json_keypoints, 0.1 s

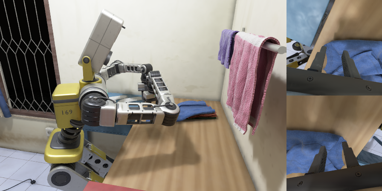R 371 66 80, 2 9 -100, -99 -16 -3, 36. L 373 217 79, 0 -9 -100, 98 -18 2, 36. Base. Camera 69 -918 563, 22 91 -36, 97 -24 1
{"right": {"points": [368.9, 55.3, 199.8, 398.9, 70.0, 81.2, 344.0, 61.3, 79.3]}, "left": {"points": [372.6, 227.6, 198.8, 400.4, 212.4, 79.8, 345.6, 222.4, 78.8]}, "base": [0.0, 0.0, 0.000]}

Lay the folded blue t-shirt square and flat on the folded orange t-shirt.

{"right": {"points": [367.9, 52.9, 195.2, 397.0, 66.5, 76.2, 341.7, 60.9, 75.1]}, "left": {"points": [372.3, 223.5, 195.8, 399.3, 209.9, 76.4, 344.2, 217.6, 76.0]}, "base": [0.2, 0.1, 0.000]}
